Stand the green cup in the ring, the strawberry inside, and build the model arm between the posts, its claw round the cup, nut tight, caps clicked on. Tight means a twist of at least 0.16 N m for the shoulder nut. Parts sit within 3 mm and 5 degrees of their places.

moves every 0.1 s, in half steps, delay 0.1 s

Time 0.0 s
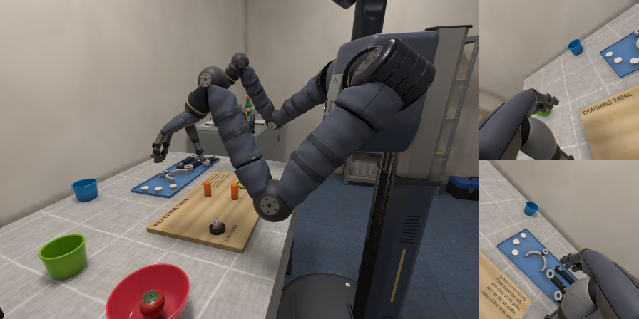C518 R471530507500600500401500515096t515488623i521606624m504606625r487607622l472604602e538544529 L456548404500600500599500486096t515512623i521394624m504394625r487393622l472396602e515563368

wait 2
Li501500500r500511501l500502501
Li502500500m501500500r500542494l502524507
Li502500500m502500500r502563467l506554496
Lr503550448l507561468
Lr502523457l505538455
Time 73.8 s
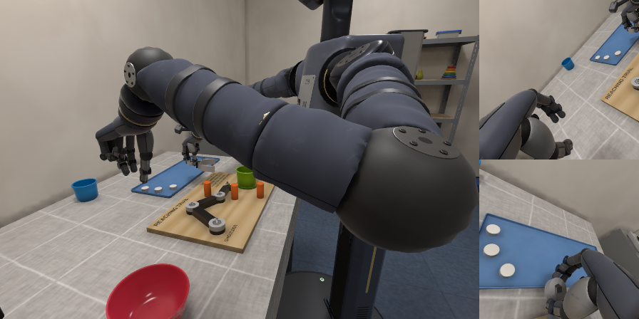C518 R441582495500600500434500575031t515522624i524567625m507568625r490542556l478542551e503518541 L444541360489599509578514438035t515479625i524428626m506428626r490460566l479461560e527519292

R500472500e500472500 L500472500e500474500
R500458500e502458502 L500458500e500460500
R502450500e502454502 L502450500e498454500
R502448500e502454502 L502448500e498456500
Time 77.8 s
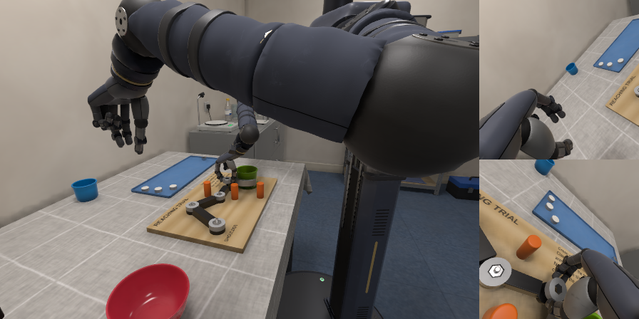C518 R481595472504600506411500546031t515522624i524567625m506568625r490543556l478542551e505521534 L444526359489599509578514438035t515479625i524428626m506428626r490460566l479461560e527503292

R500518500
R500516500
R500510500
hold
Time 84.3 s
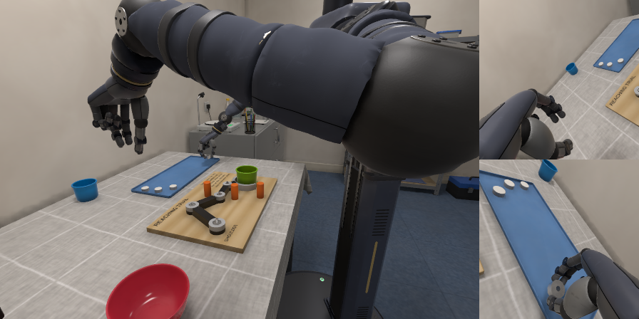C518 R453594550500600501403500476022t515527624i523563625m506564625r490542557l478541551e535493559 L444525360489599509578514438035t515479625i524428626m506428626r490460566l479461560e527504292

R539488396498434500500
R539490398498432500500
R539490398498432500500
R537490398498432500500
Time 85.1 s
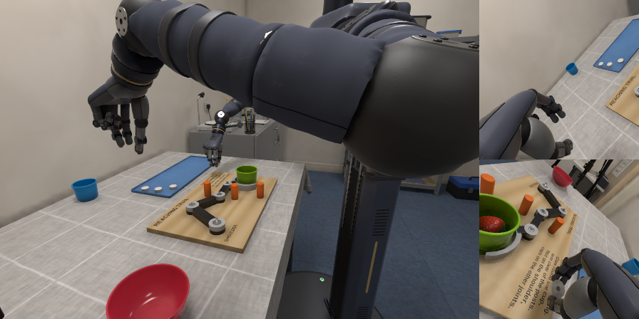C518 R469589506500600500468500405022t515527624i523563625m506564625r490542556l478541551e533496558 L444525359489599509578514438035t515479625i524428626m506428626r490460566l479461560e527504292

R525490397500434498500e438522474
R523490396500434498500e426522465
R519488398500434500500e423524458
R517488397498434500500e419526449
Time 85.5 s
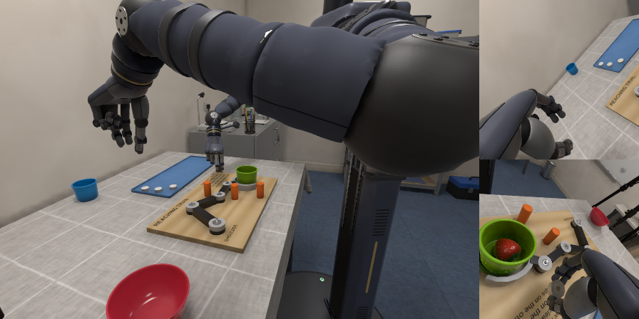C518 R474587483500600501518501402022t515527624i523563625m506564625r490542556l478541551e521501553 L444525359489599509578514438035t515479625i524428626m506428626r490460566l479461560e527504292

R515488395498434500500
R513490394500434500500
R509488393500434500500
R507488395500434500500e410516398
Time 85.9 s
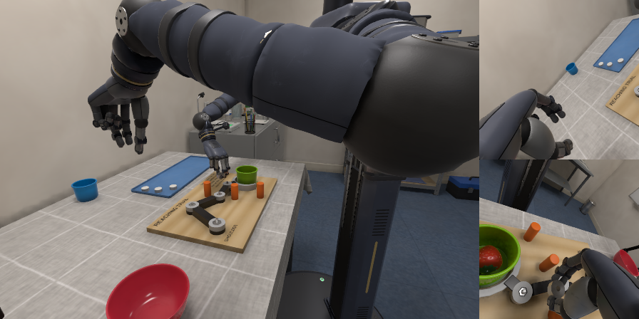C518 R477585460500600500563500422022t515527624i523563625m506564625r490542556l478541551e502507539 L444525359489599508578514438035t515479625i524428626m506428626r490460566l479461560e527504292

R505488395500434500500e415512385
R503488394502434500500e425512375
R503488392500436500500e436508365
R501488392500436500500t500517495r500501500e448502357
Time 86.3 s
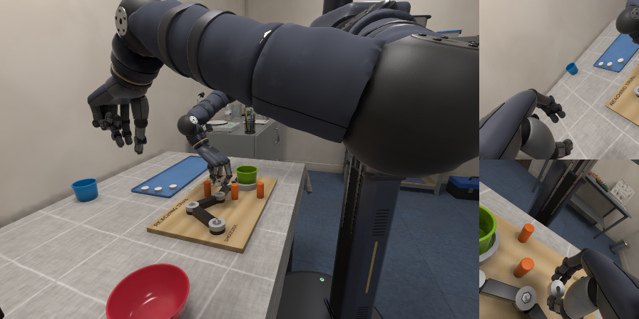C518 R478582437500600500593500463022t515527624i523563625m506564625r490542556l478541551e484510515 L444526359489599508578514438035t515479625i524428626m506428626r490460566l479461560e527504292

R501488394500434500500e461500350
R503488394500434500500e475494345
R502488400500440502500e491496355
R501490412500448502500e508506373
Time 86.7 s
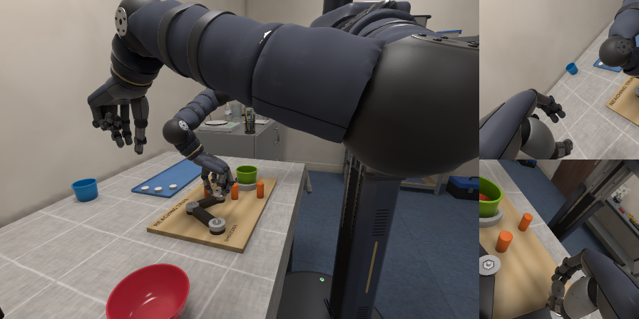C518 R478580414500600500599500511022t514527624i523563625m506564626r490543556l478541551e475510483 L444526359489599508578514438035t515479625i524428626m506428626r490460566l479461560e527504292

R502494437500460500500e516512407
R503496460500474502500
R500498482500486502500
R499498494
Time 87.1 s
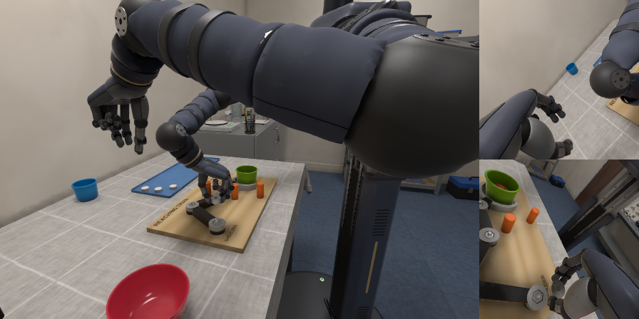C518 R478579402500600500593500536022t514527624i523563625m506564626r490543556l478541551e478512462 L444526359489599509578514438035t515479625i524428626m506428626r490460566l479461560e527503292

R500500500
hold
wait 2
R499512504
R499526506498500500500
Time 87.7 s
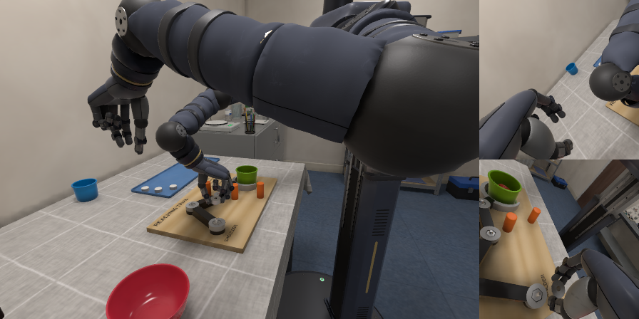C518 R478579402500600500593500537022t514527624i523563625m506564626r490543556l478541551e478511460 L444526359489599509578514438035t515479625i524428626m506428626r490460566l479461560e527504292

R499540506e514536501
R499544504
R500540502
R500530500500500500500
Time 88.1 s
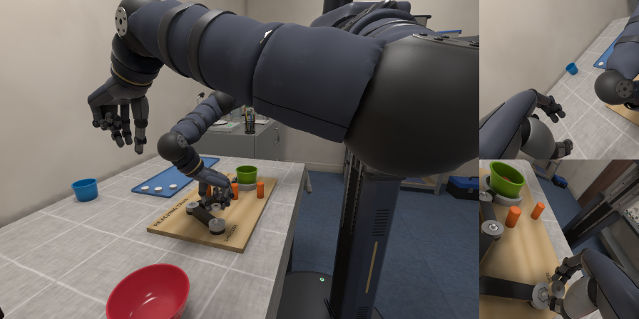C518 R478586403500600499593500537022t514527624i523563625m506564626r490543556l478541551e480517460 L444526359489599509578514438035t515479625i524428626m506428626r490460566l479461560e527503292

R500524498t502517496m500490496
R500518500
R500516500
R500514500
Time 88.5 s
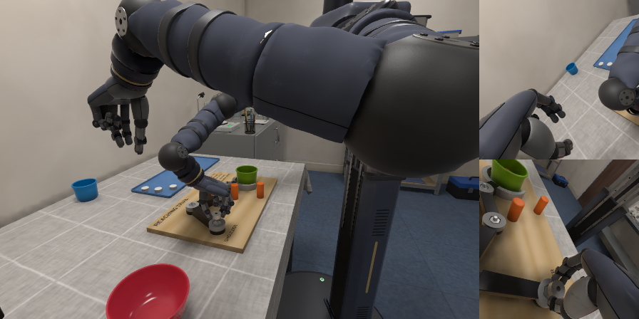C518 R478592402500600499593500537022t514527624i523563625m506564625r490543556l478541551e482520458 L444526359489599509578514439035t515479625i524428626m506428626r490460566l479461560e527503292

R500508500
R500502502
hold
hold
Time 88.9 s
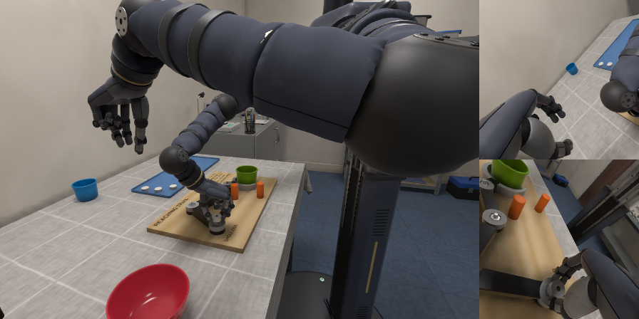C518 R478594402500600499593500537022t514527625i523563625m506564625r490543556l478541551e483521458 L444525359489599509578514438035t515479625i524428626m506428626r490460566l479461560e527503292

R498500498500522500500t502519495i499491498
R497498495502548500500t502520494i499491497m500489495
R497498497502578500500e493514560
R497498497500600502500t502519494i498489496m500488495
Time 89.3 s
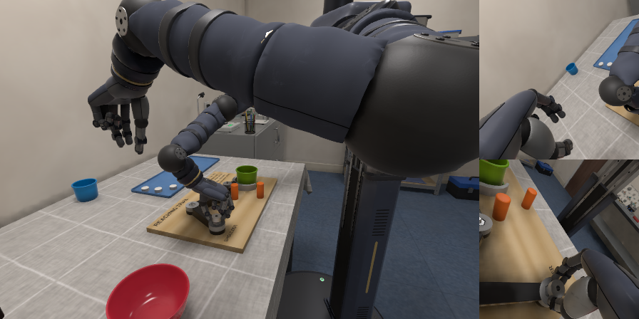C518 R478594402500600500599500514022t514528624i524563625m506565625r490543556l478541551e483522461 L444525359489599509578514438035t515479625i524428626m506428626r490460566l479461560e527503292

R498498500498608502500
R498498500498610500500e510522611
R496498499498612500500
R496498499498612500500
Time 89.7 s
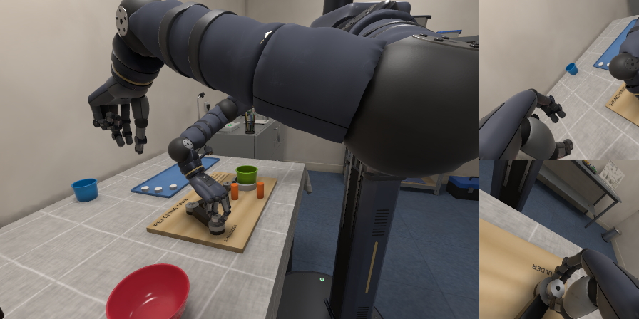C518 R478594402500600501579501439022t515528624i524564625m507565625r490543556l478541551e483527482 L444525359489599509578514438035t515479625i524428626m506428626r490460566l479461560e527504292

R498498500498604502500
R498498502498594502500e531518564
R498498502498588500500
R498498502500586500500
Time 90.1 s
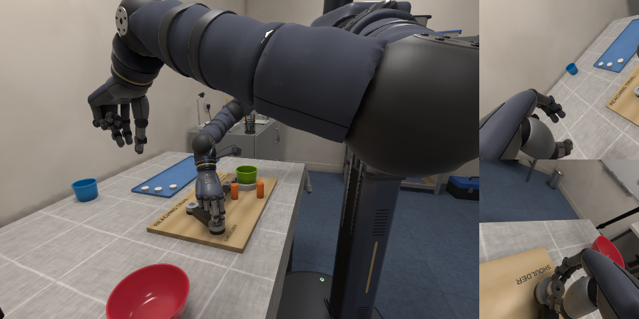C518 R478594402500600501517501401022t515528624i524564625m507565625r490543556l478541551e489530499 L444525359489599509578514439035t515479625i524428626m506428626r490460566l479461560e527504292

R498498500500588500500e554556516
R498498500500596502500
R498498502500606502500
R498498502500610502500
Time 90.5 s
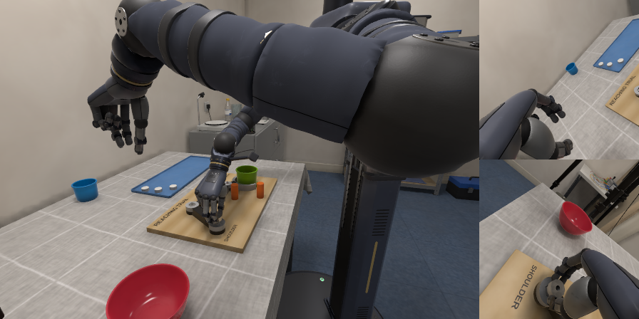C518 R478594402501600500451501413022t515528624i524563625m507565625r490543556l478541551e500542503 L444526359489599509578514438035t515479625i524428626m506428626r490460566l479461560e527504292

R498498502500612502500
R498498500502612502500e565556410
R498498500502610500500
R498498502502610500500
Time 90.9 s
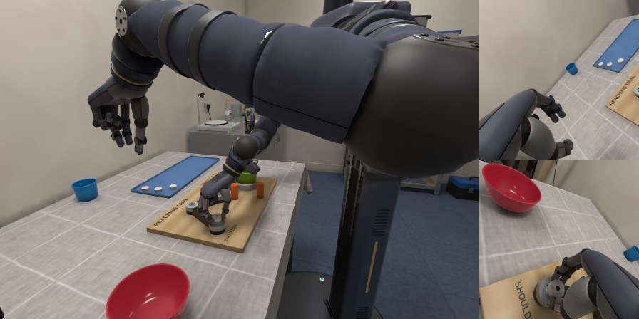C518 R478594402501600500402500478022t515527624i524563625m507564625r490543556l478541551e517557489 L444526359489599509578514439035t515479625i524428626m506428626r490460566l479461560e527504292

R500498500502608500500e521506394
R502498500502592500500e481484418
R500498500502570500500e467478444
R500498500500540500500t503520494i498491497
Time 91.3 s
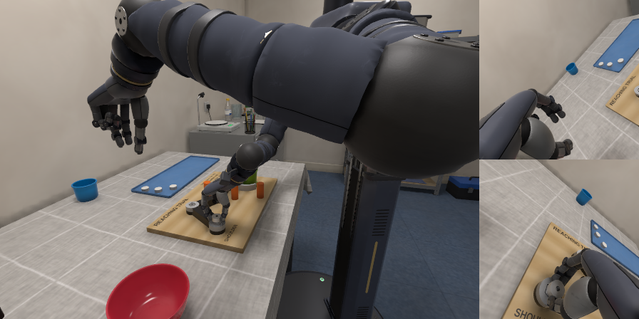C518 R478594402500600500413500549022t515527624i524563625m507564625r490543556l478541551e521559468 L444526359489599509578514438035t515479625i524428626m506428626r490460566l479461560e527504292

R502498500500514500500e490494488
hold
R500498500500500500500
Rt502516496i499493498m499491497
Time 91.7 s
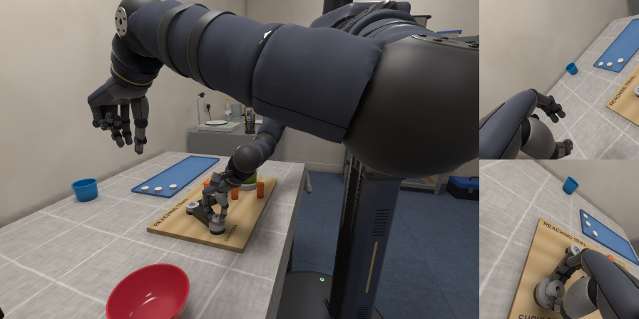C518 R478594402500600500419500559022t515527624i523563625m507564625r490543556l478541551e519557464 L444526359489599509578514438035t515479625i524428626m506428626r490460566l479461560e527504292

R500496500500498500500t501506499i500497499m500497499
R500496500500490500500t500499500i500501500m500501500e481492512
R500498500500464500500t500498500i500502500m500502500
R500498500500436500500t500497500i500503500m500503500
R502500502500410500500t500496500i500504500m500503500
